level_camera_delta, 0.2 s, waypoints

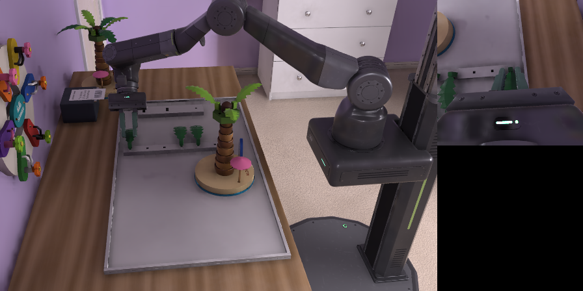R -256 773 1169, 8 76 -65, -99 0 -13, 22. Base. Camera 838, 1 57 82, 100 -2 0

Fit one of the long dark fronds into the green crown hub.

R501511490 B500500500
